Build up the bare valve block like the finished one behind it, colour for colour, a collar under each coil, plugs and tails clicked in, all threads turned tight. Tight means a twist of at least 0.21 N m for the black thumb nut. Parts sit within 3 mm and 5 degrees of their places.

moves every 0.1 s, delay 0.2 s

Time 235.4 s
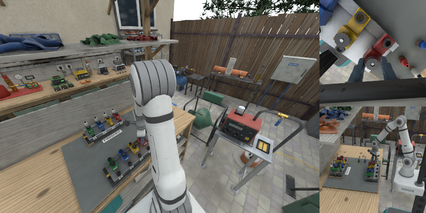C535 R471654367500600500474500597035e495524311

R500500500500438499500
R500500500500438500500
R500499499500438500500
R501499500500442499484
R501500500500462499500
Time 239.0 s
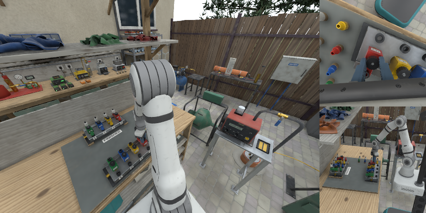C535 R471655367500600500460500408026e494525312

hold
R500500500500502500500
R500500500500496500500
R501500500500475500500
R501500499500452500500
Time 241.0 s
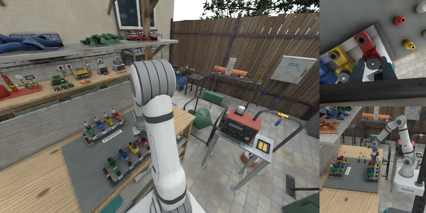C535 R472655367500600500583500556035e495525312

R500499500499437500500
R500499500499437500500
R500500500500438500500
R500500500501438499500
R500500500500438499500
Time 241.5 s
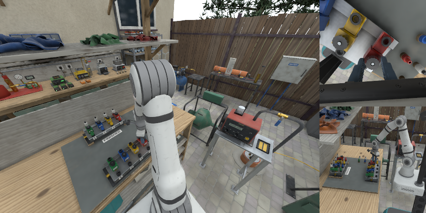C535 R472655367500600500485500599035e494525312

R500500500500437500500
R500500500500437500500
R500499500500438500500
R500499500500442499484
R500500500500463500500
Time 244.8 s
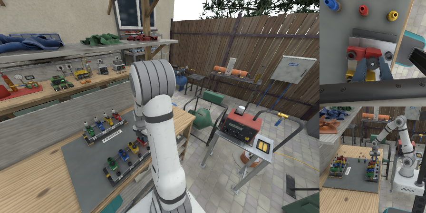C535 R472655367501600500580499441025e494525312

R500500500501562501500
R500500500501562501500
R500500500501563501500
R500500500501563501500
R500500500501559501510
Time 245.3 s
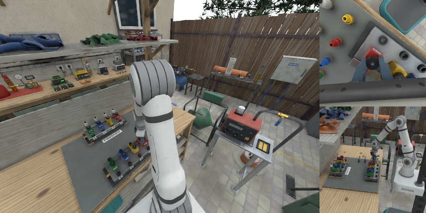C535 R472655367501600499482500402025e494525312

R500500500501538500500
hold
hold
R500500500500496500500
R500500500500475500500
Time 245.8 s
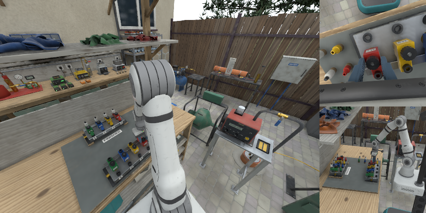C535 R471655367501600500417501444035e494525312

R500500500500452500500
R501500500500440500500
R501499500500438500500
R500499500500438500500
R500500500500437499500
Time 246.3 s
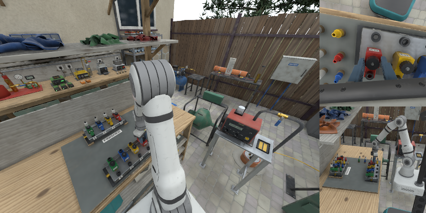C535 R472655367500600500471500404035e494525312

R500500500500437499500
R500500500500438499500
R500500500500438500500
R500500499499437500500
R500500500500437499500
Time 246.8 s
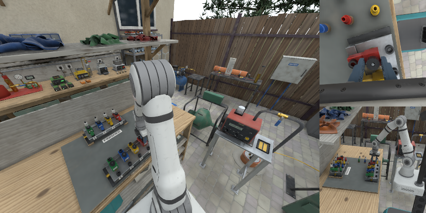C535 R472655367501600501573500432035e494525312

R500500500500438499500
R500500500500438499500
R500500500500438500500
R500500500500438500500
R500499500500438499500
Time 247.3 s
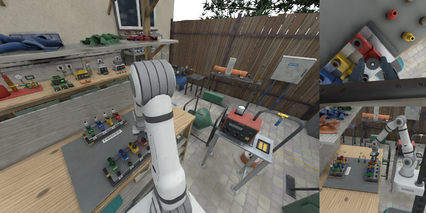C535 R472655367501600500597499526035e494525312

R500499500500437499500
R500500500500437499500
R501500500500438500500
R500500500500438500500
R500500500500437499500
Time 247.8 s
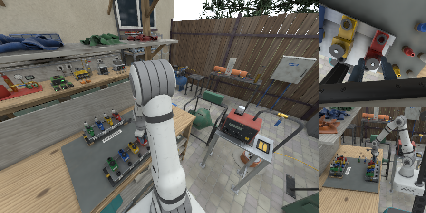C535 R472655367500600500519500598035e494525312

R500500500500437499500
R500500500500438499500
R500500500500438500500
R500500499500438500500
R500499500500442500484
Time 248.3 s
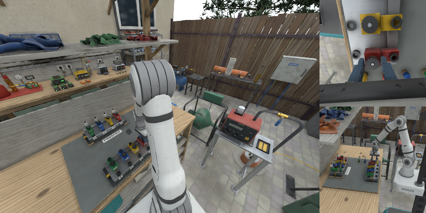C535 R472655367501600500414500550035e494525312

R500499500500462500500
R500500500500485500500
hold
hold
hold
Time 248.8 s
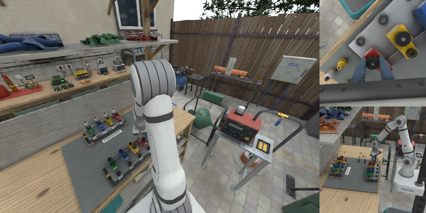C535 R471655367500600500401500486027e494525312

hold
R500500500500500500490
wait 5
R500500500500525500500
R500500500500550500500
R500500500500561500500
R500500500500559500500
R500500500500546500500
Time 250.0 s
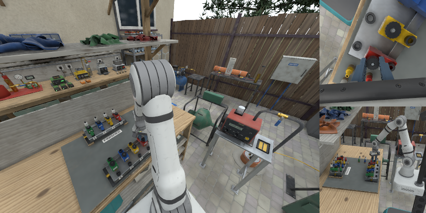C535 R472655367500600500405500530027e494525312

R500500500500531500500
R500500500500523501500
R500500500500521501500
R500500500500520500500
R500500500500523500500
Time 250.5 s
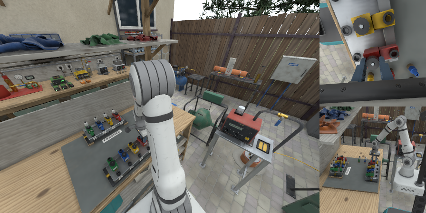C535 R472655367500600500444500583027e494525312

R500500500501537500500
R500500500501552500500
R500500500501560501500
R500500500501562501500
R500500500501563501500
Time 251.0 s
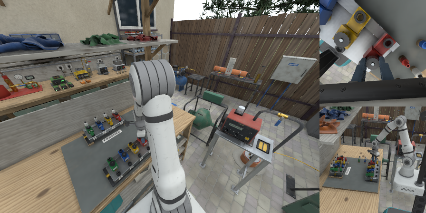C535 R472655367501600500519500598027e494525312

R500500500500560501500
R500500500500546500500
R500500500500531500500
R500500500500523500500
R500500500500521500500
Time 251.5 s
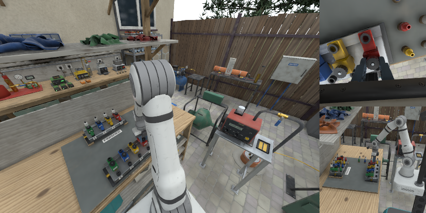C535 R472655367500600500587500550027e494525312

R500500500500520500500
R500500500500523500500
R500500500501537500500
R500500500501552501500
R500500500500560501500
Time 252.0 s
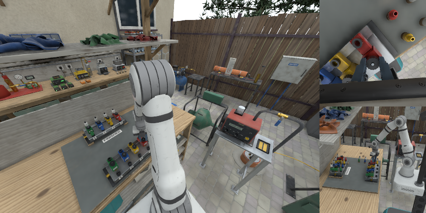C535 R472655367501600500599499511027e494525312

R500500500500562501500
R500500500500563501500
R500500500500563501500
R500500500501563501500
R500500500501562501500
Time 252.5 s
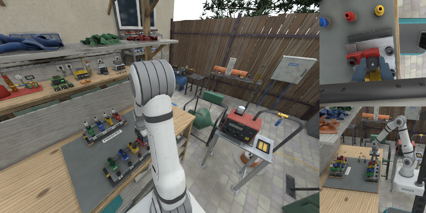C535 R472655367501600500556499417027e494525312

R500500500501562501500
R500500500501562501500
R500500500501563500500
R500500500501559500510
R500500500501538500508
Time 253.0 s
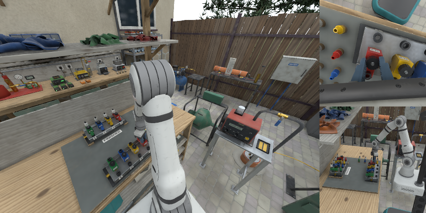C535 R471655367500600500441500420027e494525312

hold
R500500500500502500500
R501500500500496500500
R501500500500476500500
R500500500500454500500
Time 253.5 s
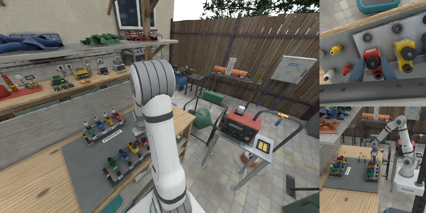C535 R472655367500600500418500442035e494525312

R500500500500442500500
R500500500500440499500
R500500500500440499500
R500500500500440500500
R500500500500439500500
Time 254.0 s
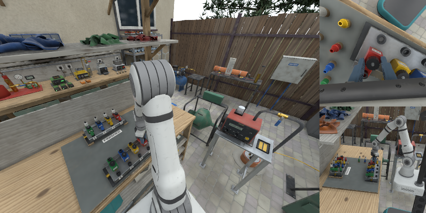C535 R472655367501600500500500400035e494525312

R500499500500439500500
R500499500500440499500
R500500500500440499500
R500500500500440499500
R500500500500440500500
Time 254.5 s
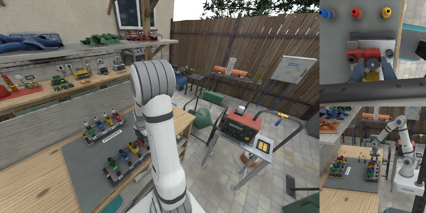C535 R472655367500600500589500453035e494525312

R500500500500440500500
R500500500500439499500
R500500499500439499500
R500500499500444499484
R501500500500464500500
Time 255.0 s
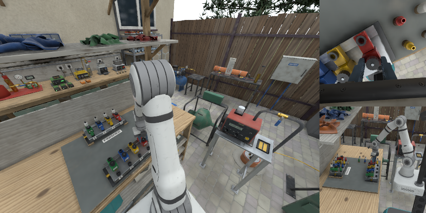C535 R471655367500600500582500557035e494525312

R500499500500486500500
hold
hold
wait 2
R500500500500519500500
R500500500500538500500
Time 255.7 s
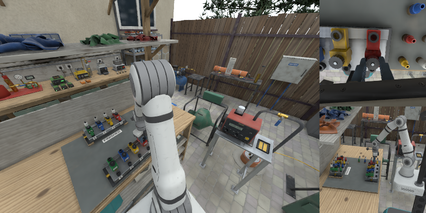C535 R472655367500600500560500580027e494525312

R500500500500547500500
R500500500500547500500
R500500500500547501500
R500500500500548501500
R500500500500548501500
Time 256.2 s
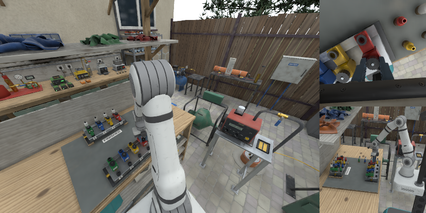C535 R472655367501600500595499532027e494525312

R500500500500546501500
R500500500500539501500
R500500500500532501500
R500500500500528501500
R500500500501527501500
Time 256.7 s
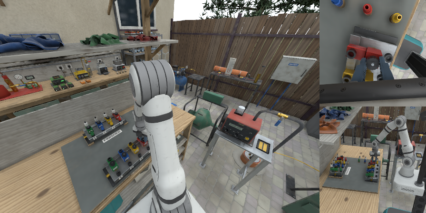C535 R472655367501600500586499449027e494525312

R501500500501526501500
R501500500500526501500
R501499500500527500500
R501499500500527500500
R501499500500526500500
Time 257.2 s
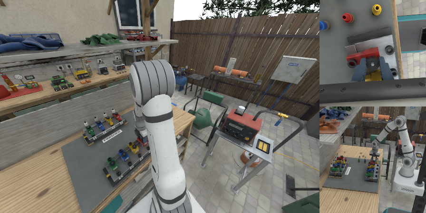C535 R472655367500600500552500415027e494525312

R501499500500526500500
R501499500500527500500
R501499500501527500500
R501499500501527500500
R500499500500526500500
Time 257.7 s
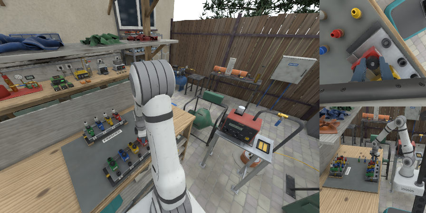C535 R472655367500600500507500400027e494525312

R500500500500520500500
R500500500500513500500
R500500500500510500500
R500500500500509500500
R500500500500509500500
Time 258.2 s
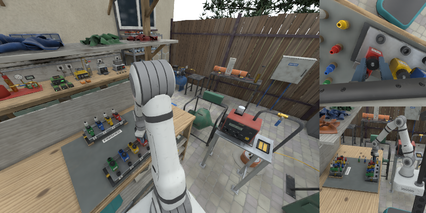C535 R472655367501600500472500404025e494525312

R500500500500511500500
R500500500500517501500
R500500500500497500500
hold
hold
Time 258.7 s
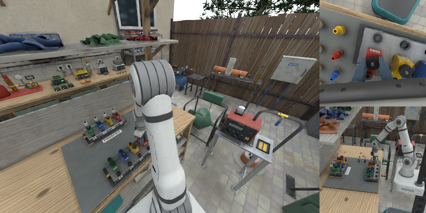C535 R472655367500600500456500410025e494525312

hold
hold
R500500500500499500512
hold
hold
R500500500500500500500
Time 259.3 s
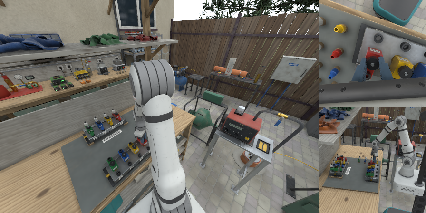C535 R472655367501600500463500407026e494525312

R500498500
R500490500
R501482500500499500500
R503479501500494500500
R506482504500487500491
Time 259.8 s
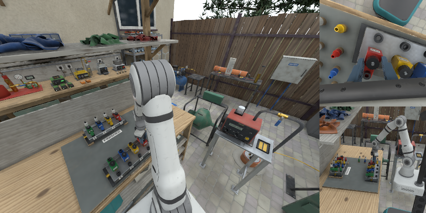C535 R472653367501600500464500407037e495524309

R511487508500475500500
R517492511500463500500
R521497514500454500500
R523500516500449499500
R524502517500446499500
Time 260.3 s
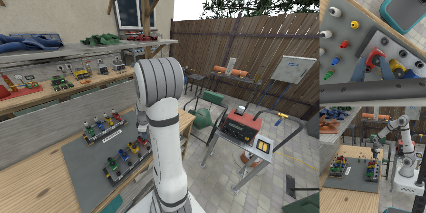C535 R477646371500600500505500400028e499523308

R524504516500445499500
R524506516500446500500
R524507516500446500500
R524508516500445499500
R524509517500445499500
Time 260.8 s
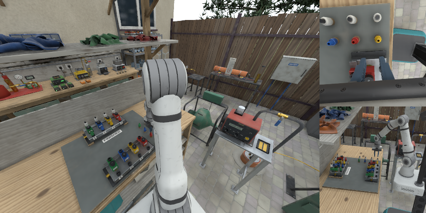C535 R488647378500600500579500439028e502524312

R524511516500446500500
R524514516500447500500
R522516515500450499500
R518517513501457499500
R513516509501470500500
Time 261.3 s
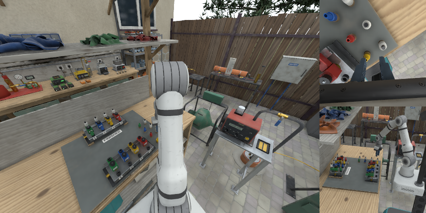C535 R502654387500600500592501540028e506529324

R508514504500483500500
R503508502500493500500
hold
hold
R500501499
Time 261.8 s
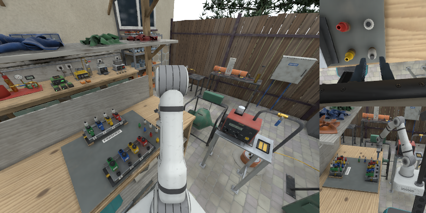C535 R507660391500600500570501571028e508532329

R499506499
R499511499
R500512499
R500511499
R500506500
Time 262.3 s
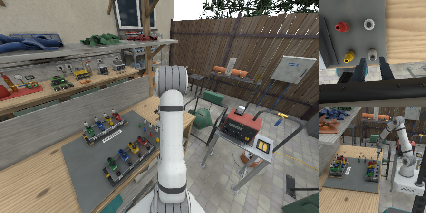C535 R507663390500600500570500571028e508533331

hold
hold
hold
R500500500500500499472
hold
hold
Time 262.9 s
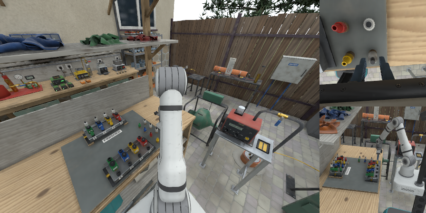C535 R507666390500600500570500571028e508534332

hold
hold
hold
R500495500
R500486500
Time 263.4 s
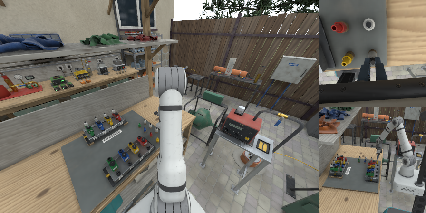C535 R507666390500600500570500571010e507534333

R497474498
R492464495
R483460489
R473462483
R464468478
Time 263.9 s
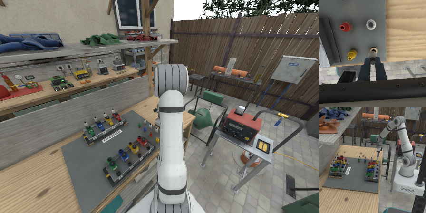C535 R505656390500600500570500571010e507530325

R458474475
R455480473
R453486471
R452490471
R452494471
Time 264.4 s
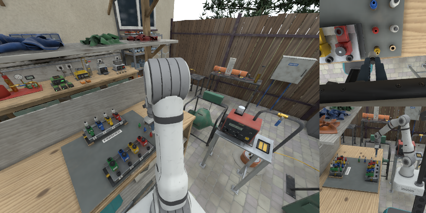C535 R484640377501600500570499571010e501522306

R451496471
R451499470
R451502470
R451505471
R453509473
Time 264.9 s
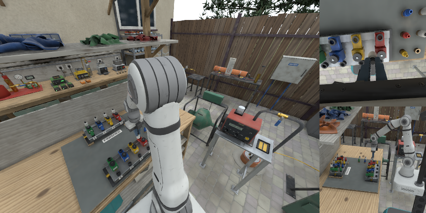C535 R459637362501600500570499571010e495521299

R457512475499500501500
R467514480
R479514487
R489511494
R496506498
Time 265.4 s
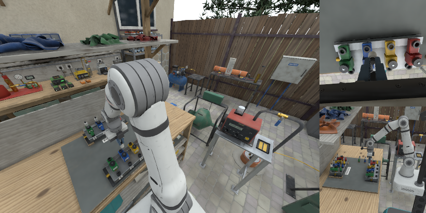C535 R439642349501600500570499571010e487523300

hold
hold
hold
R500505501
R501509502501500500500
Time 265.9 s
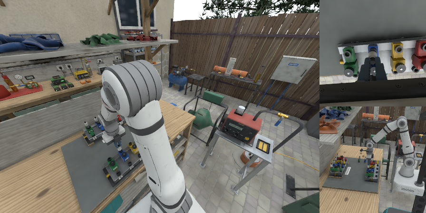C535 R437644349501600500570500571010e485523301

R501512501
R500511500
R500511500
R500513500
R500512500
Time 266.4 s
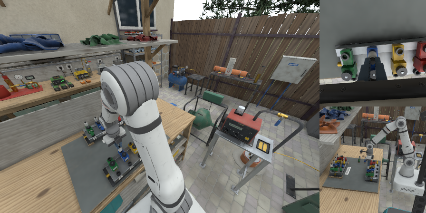C535 R437648349500600501570499571010e483524303

R500509500500500499500
hold
hold
R500506500
R500503500
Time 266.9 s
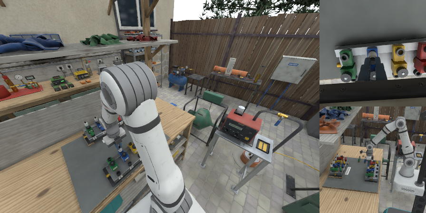C535 R436649349501600501570499571010e482524303

R500501500
R500499500
hold
hold
R500499500500500500510
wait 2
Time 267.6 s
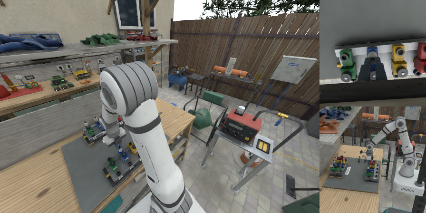C535 R437649349501600501570499571010e483524303

hold
R500498500
R501492500
R501485501500500500508
R503483507
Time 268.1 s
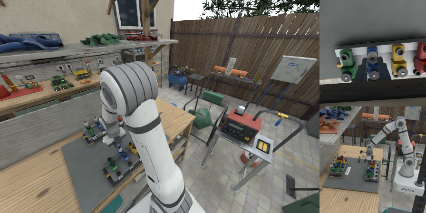C535 R437648349501600501570499571020e484524302

R506486517
R511492531
R516497543
R519501551
R520504554
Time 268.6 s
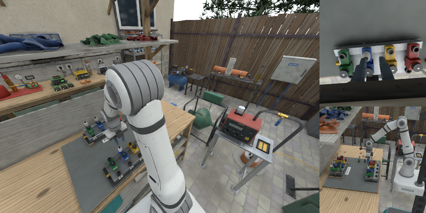C535 R440642358501600500570499571028e486524305

R520506555
R520508555
R520509554
R520510554
R520512553
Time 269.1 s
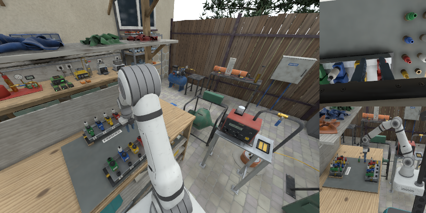C535 R451644386501600500570499571028e486531322

R519513553
R519515553500499501500
R519516552
R518518548
R515519541
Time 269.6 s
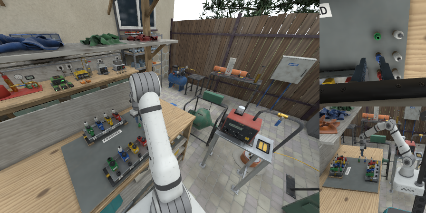C535 R461651414500600499570501572028e487544342

R510518529
R506515516
R502508506
hold
hold
